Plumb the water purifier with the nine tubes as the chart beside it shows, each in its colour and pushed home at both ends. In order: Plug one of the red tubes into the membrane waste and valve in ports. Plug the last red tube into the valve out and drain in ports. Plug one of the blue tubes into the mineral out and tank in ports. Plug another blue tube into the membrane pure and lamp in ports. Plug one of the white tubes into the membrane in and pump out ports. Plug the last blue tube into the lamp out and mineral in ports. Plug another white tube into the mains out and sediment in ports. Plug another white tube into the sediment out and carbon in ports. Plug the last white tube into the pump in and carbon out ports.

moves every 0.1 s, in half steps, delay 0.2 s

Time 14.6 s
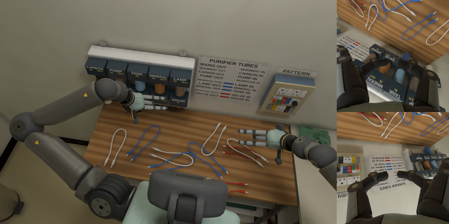C556 R601733378473572564404486476017t500481629i523603629m500516630r477603629e653681263 L478733407535589528407538495018t500519629i523400632m500483631r477400632e390681353

L498500498
hold
hold
hold
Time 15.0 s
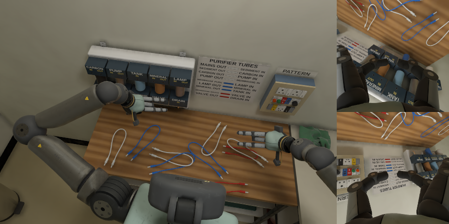C556 R601735378473572564404486476017t500481629i523603629m500516630r477603629e652686263 L478735407535589528408538495018t500519629i523400632m500483631r477400632e390686353

B499501501
B495506511
B487515529
B479523545
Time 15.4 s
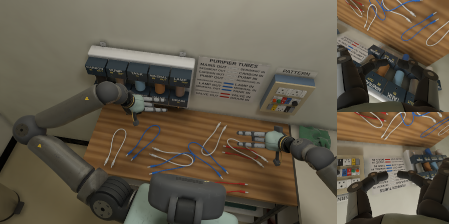C556 R600736378473572564404486476017t500481629i523603629m500516630r477603629e652686263 L478736407535590528407538495018t500519629i523400632m500483631r477400632e390686352

B475527551
B476526549
B482520537
B491510519
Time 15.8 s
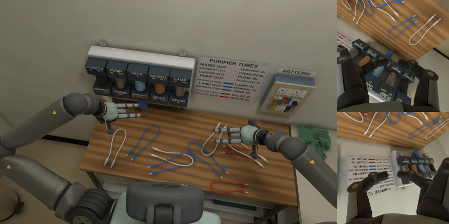C556 R571735384465572560408486463017t500481629i523603629m500516630r477603629e641686276 L446736396531589533409538482018t500519629i523400632m500483631r477400632e369686333

hold
hold
hold
hold
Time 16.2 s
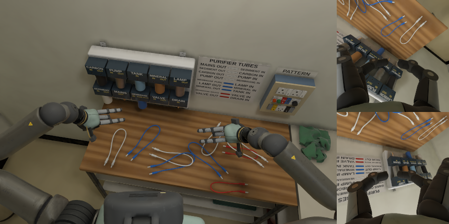C556 R561736385462572558410486458017t500481629i523603629m500516630r477603629e633686282 L435735390529589534410538478018t500519629i523400632m500483631r477400632e359685321

hold
hold
hold
R506502501
